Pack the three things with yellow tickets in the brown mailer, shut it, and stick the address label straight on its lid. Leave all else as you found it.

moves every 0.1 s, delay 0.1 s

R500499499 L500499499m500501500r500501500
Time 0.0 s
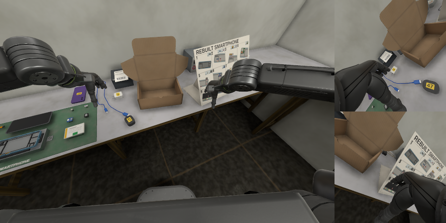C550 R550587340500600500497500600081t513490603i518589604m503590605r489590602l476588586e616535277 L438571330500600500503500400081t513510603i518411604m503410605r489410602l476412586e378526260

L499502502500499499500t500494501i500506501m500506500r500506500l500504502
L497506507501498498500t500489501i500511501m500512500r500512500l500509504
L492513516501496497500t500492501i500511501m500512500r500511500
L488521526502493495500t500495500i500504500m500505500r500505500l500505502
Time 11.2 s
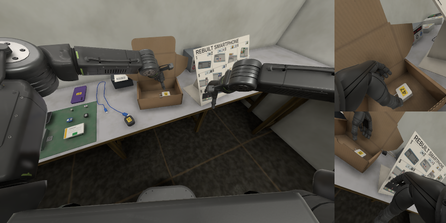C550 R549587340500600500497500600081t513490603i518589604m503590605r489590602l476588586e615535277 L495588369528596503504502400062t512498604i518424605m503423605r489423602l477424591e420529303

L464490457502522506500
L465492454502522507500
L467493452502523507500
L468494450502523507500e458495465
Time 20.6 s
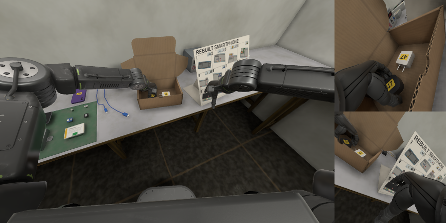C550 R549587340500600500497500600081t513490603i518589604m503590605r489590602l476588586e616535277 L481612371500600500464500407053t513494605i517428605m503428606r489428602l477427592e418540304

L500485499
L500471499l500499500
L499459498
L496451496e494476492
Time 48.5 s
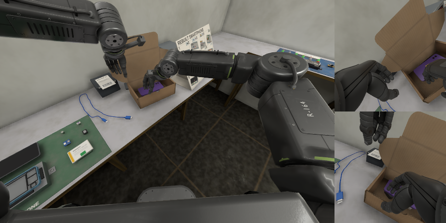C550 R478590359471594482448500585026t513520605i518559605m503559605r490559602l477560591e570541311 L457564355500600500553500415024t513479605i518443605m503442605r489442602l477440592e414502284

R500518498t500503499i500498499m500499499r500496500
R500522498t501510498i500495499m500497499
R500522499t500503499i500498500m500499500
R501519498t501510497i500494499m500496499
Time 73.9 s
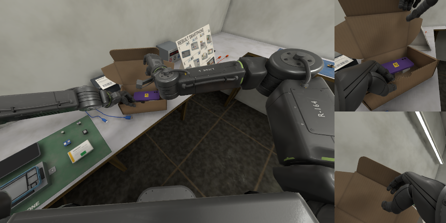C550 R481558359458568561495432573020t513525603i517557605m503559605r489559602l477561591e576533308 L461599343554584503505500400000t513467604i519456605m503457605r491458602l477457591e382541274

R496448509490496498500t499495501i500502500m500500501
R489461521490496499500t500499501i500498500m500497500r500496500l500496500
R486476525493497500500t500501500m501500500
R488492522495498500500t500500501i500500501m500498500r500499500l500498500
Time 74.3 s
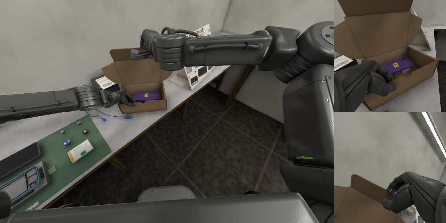C550 R479542362457575551491441580021t513523604i518556605m503557605r489557602l477558591e574524306 L461599343554584503505500400000t513467604i519456605m503457605r491458602l477457591e382541274

R493505517t500501500r500499500l500499500
R496514513t501509498i500496499m500497499
R499518511t500502500i500498500m500499500e495511505
R500517509t500508498i500494499m500498500e496510504
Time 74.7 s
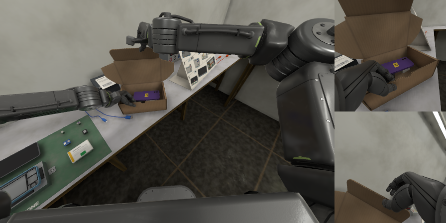C550 R476544368457577547490444582013t513528603i518554605m503555605r489555602l476557591e571527308 L461599343554584503505500400000t513467604i519456605m503457605r491458602l477457591e382541274

R500513507t499495501i500501500m500500501e497508503
R500508504e498505502
hold
R501501500
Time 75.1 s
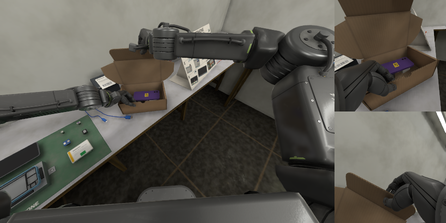C550 R476548371457576548490443582016t513526604i518554605m503554606r489555602l476557591e571528309 L461599343554584503505500400000t513467604i519456605m503457605r491458602l477457591e382541273

hold
Rt500504501i500497501m500494500r500496500l500495500
hold
Rt500505500i500495500m500494499r500496500l501495500
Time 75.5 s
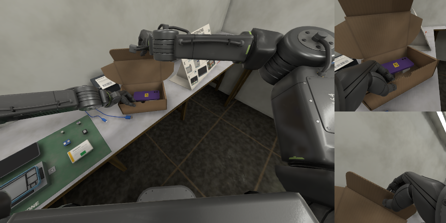C550 R476548371457576548490443582012t512527605i518553606m503550606r489552602l476553591e571528309 L461599343554584503505500400000t513467604i519456605m503457605r491458602l477457591e382541273

Rt500506500i500493500m500494500r500496500l501495500
Rt500506500i500494500m500495500r500496500l500496500
Rt500506500i500494500m500495500r500496500l500496500
R501500498501500500500t500505498i500496499m500499499r500494500l500494500
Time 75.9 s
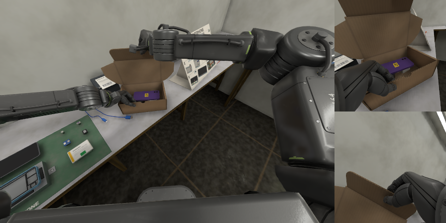C550 R476548371457576548490443582001t512532605i518546606m503545606r489547602l477548591e571528309 L461599343554584503505500400000t513467604i519456605m503456605r491458602l477457591e382541273

R501501497503500501500t501512495i499494497m500497498r500492500l500494500
R501503496505500501500t502520491i499490495m501494497
R502505495508500502500t503523490i499489495m501494497r501497499l501499500
R502508494511500502500m501494497r501495498l501498499
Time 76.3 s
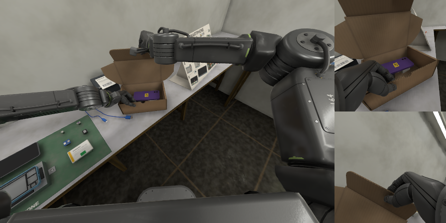C550 R476549370456574552490439579000t512533604i517544605m504544605r489543603l476544592e571530309 L461599343554584503505500400000t513467604i519456605m503456605r491458602l477457591e382541274

R502511494513500502500t503522490m500494497
R502513495514500502500
R502514496514501502500
R501515497514501503500i500490496r502494497l501499500e500522504
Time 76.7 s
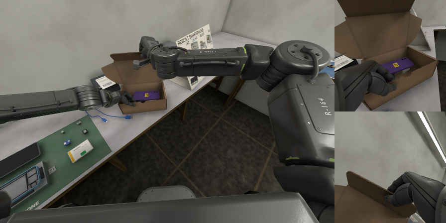C550 R476552369455564562491427568000t513534604i517544605m503544605r488544603l476544592e573536310 L461599344554584503505500400000t513467604i519456605m503456605r491458602l477457591e382541274

R501515498514501503500
R501517499514500503500
R501518500514500503500 Lt502478490i498511495m501504498r500505497
R501518501513500503500
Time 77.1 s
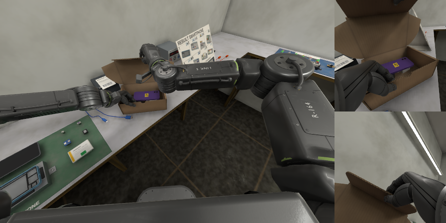C550 R476555368454551572493416554000t513533605i518543605m503545605r489545603l477544592e573544312 L461599344554584503505500400000t513467604i519456605m503456605r490458602l477457591e382541274

R500518501513500503500t502522490i498492496l500498499
R500516502511500502500 Lm500503499
R500514502508500502500
hold
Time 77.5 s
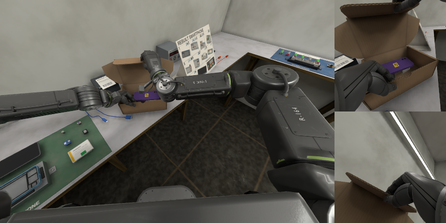C550 R476559369453539579494409541000t512533605i517544605m503546606r489546604l477544592e572551312 L461599344554584503505500400000t514467604i519456605m504456605r490458602l477457591e382541274

R501508502501500501500
Ri500492497m501491496r501491495e500502500
hold
hold
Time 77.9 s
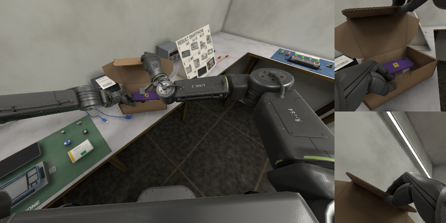C550 R476559369453537580494408539000t512533604i517544605m504546606r489547603l477544592e572552312 L461599344554584503505500400000t514467604i520456605m504456606r490458602l477457591e382542274

hold
hold
R501506501498500501500 Li497512495m500504498l501501500
R501508501499500501500t502516494i500494498m500493497r501493497l500498500
R501510501t501506498i500498499m500498499r501498499l500499500
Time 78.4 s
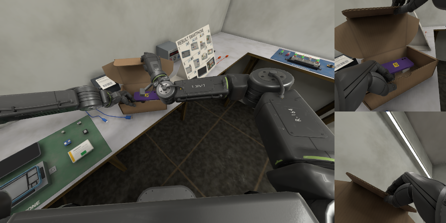C550 R476560369453536580495408538000t512533604i517544605m504547606r489547603l476545592e572552312 L461599344554584503505500400000t514466604i518456605m504456605r490458602l478457591e382542275

R501511501t500499500i500501500m500501500r500501500l500501500
R501511500497500500500t500499500 Li499511495l499500500
R501510498495500500500t500499500i500501500m500501500r500500499l500501499
R501510497492500500500t501500499i500501499m500500499r500500499l500501499
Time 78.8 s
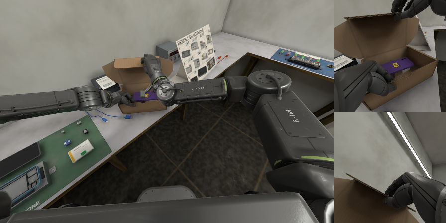C550 R476562369453537580495408539007t511529605i517547606m504551607r488552604l477547592e572553312 L461599344554584503505500400000t513467604i517456605m504456605r490458602l477457591e382541274

R501510498489500499500t501497499i500505499m500503498r500504499l499508500e501496500
R501510499487500499500t501491499i500512499m500508498r501504498l500512500e502492500
R501510501486500498500t501486499i500515501m500511498r501509498l500515500
R500509502485500498500t501489500i500511501m500511498r501508498l500509500
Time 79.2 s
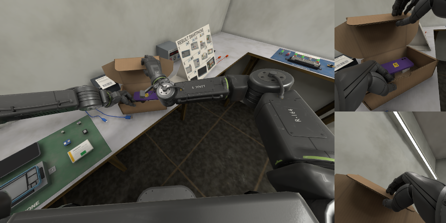C550 R476565368453547575494414550026t512520604i517558605m504560605r489562602l477559592e572551312 L461599344554584503505500400000t513467604i517456605m504456605r490458602l477457591e382541274

R500509502485500498500t500495500m499506499r501505499l500506499
R500508502485500498500i500501500
R500508502485500498500t500501500
R500507502487500498500m500497500r500496500 Lt501478490i499510496r501504497
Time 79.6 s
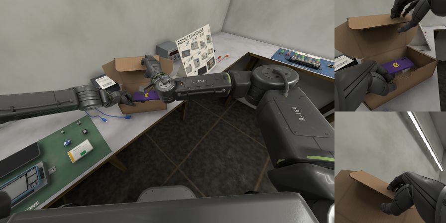C550 R476568368454559566492423564037t512515604i517562605m503567604r490570601l477565591e572548312 L461599344554584503505500400000t513467604i517456605m504456605r490458602l477457591e382541274

R500506501490500499500m500497500
R501504500m500497501r499494500
R501502498496500500500m500498501r499492500e499496500 Lt500484493i501507497m500503498r500503499
R502498493497500500500r499491500e503493499 Lt500494498i501503499m500501499r500501500
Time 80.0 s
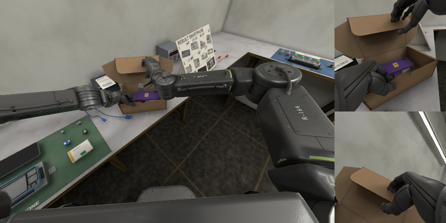C550 R476569368455565561491429570035t513516604i517562605m503564605r490569601l477565591e572547312 L461599344554584503505500400000t513466604i516456605m504456605r490457601l477457591e382541274

R503493486496500500500m500499500r499490500e505488498 Lt500501500i500499500m500499500r500499500
R504487477495500499500r500492500 Lt500501500m500499500l500498500
R506482470493500499500r500494500 Lt500501500i499498500m500498500r500498500l500497500
R509477465490500499500 L501497499t500502500i500498500m500497500r500497500l500497500
